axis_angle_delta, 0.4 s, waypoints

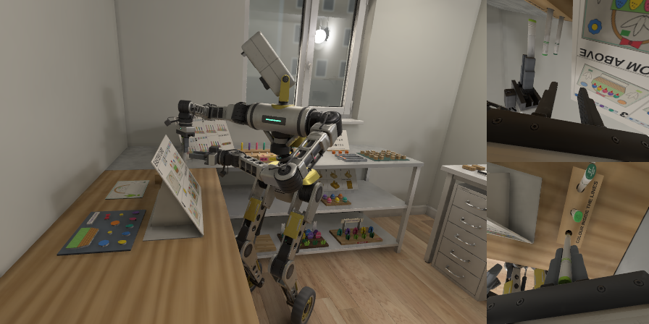R 256 -409 169, 4 -1 -100, -25 -97 0, 11. L 307 -286 177, 39 -92 0, 92 39 0, 34. Base. Camera 1081 583 495, -76 -58 -29, -61 79 4

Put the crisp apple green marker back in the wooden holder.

right position: -0.2 -0.1 -2.4; rotation: 0.28 -0.03 -0.96 1.2; gripper: 0.0
left position: 0.0 0.0 0.0
base: 0.0 0.0 0.0
